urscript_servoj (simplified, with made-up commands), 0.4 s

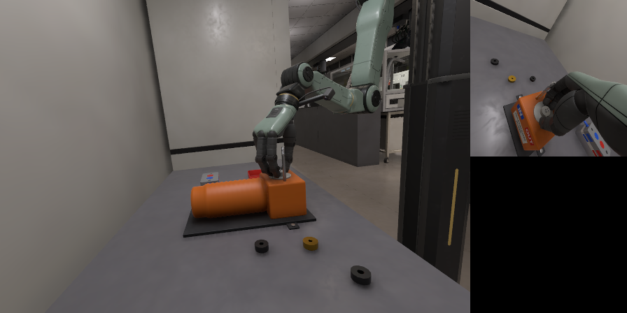R joints -47 9 101 5 -72 -8, 431 428 116, 0 0 -100, 58 82 0, 27, tips 19 33 148, 31 79 149, 9 77 149, -13 52 67. Torso joints 771. Camera 391 964 260, 27 -94 -19, -96 -26 -10
servoj([-0.8198, 0.1493, 1.7563, 0.0852, -1.2625, -0.1319])
rq_move(196)
set_thumb([0.019, 0.033, 0.148])
set_index([0.031, 0.079, 0.149])
set_middle([0.009, 0.077, 0.149])
set_ring([-0.013, 0.052, 0.067])
set_torso([0.771])

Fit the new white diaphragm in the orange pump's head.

servoj([-0.8190, 0.1760, 1.8352, 0.0853, -1.3721, -0.1269])
set_index([0.031, 0.081, 0.150])
set_middle([0.009, 0.079, 0.149])
set_ring([-0.013, 0.050, 0.072])
